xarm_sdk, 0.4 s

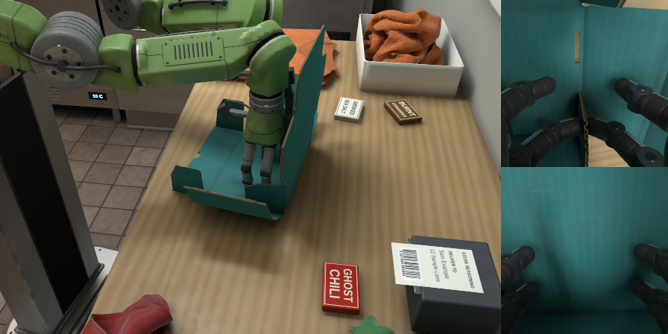R 530 -20 17, 1 0 -100, 4 100 1, 85, tips 19 -50 146, 18 51 147, -18 52 147, -18 -51 147. L 519 117 42, 15 13 -98, 2 99 14, 50, tips 19 33 147, 18 -33 147, -18 -7 139, -18 7 140. Base. Camera 709 -727 613, -22 75 -63, 96 28 0
right.set_servo_cartesian([529.7, -20.2, 17.5, 179.7, 0.7, 177.5])
right.set_gripper_position(572)
right.move_thumb(18.5, -50.2, 146.3)
right.move_index(18.4, 50.7, 146.7)
right.move_middle(-18.4, 51.5, 146.6)
right.move_ring(-18.4, -51.2, 146.6)
left.set_servo_cartesian([519.4, 116.7, 42.3, 172.0, 8.2, 177.6])
left.set_gripper_position(334)
left.move_thumb(18.6, 32.9, 146.9)
left.move_index(18.4, -32.8, 146.8)
left.move_middle(-18.4, -6.8, 139.5)
left.move_ring(-18.4, 6.9, 140.5)
base.move(0.0, 0.0, 0.0)

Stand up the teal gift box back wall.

right.set_servo_cartesian([508.5, -31.7, 75.4, 179.9, 12.7, 178.0])
right.set_gripper_position(359)
right.move_thumb(18.5, -37.6, 146.3)
right.move_index(18.4, 29.9, 146.6)
right.move_middle(-18.4, 32.8, 146.6)
right.move_ring(-18.4, -31.2, 146.4)
left.set_servo_cartesian([519.6, 114.3, 40.3, 172.1, 8.1, 178.1])
left.set_gripper_position(336)
left.move_thumb(18.6, 32.8, 146.9)
left.move_index(18.4, -33.1, 146.8)
left.move_middle(-18.4, 4.4, 133.9)
left.move_ring(-18.4, -5.5, 133.9)
base.move(0.1, 0.1, 0.0)
